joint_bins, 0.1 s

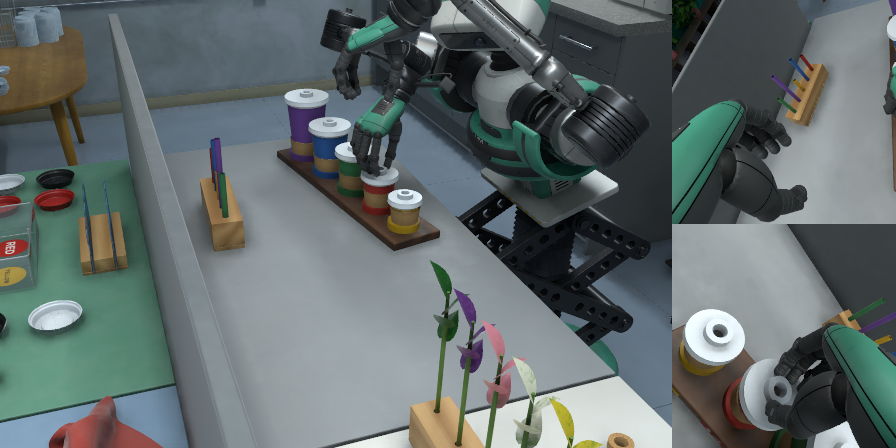R joints 124 34 -84 133 -107 80 -107, 406 32 893, 1 -1 -100, 87 49 1, 25, tips 14 27 124, 21 68 125, 4 67 125, -12 62 121, -28 64 109. L joints 150 60 -86 97 117 -87 1, 497 204 1113, 1 0 -100, -71 70 0, 44, tips 15 -17 124, 21 -76 126, 4 -76 125, -12 -77 122, -28 -79 110. Torso joints 101. Base. Camera 922 1284 1495, -28 -83 -48, -95 32 0

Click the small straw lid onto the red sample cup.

128 128 128 128 128 128 128 27 128 128 128 128 128 128 128 128 128 128 128 128 128 128 128 128 128 128 128 128 128 128 116 128 128 128 128 128 128 128 128 128 128 128 128 128 128 128 128 128 128 128
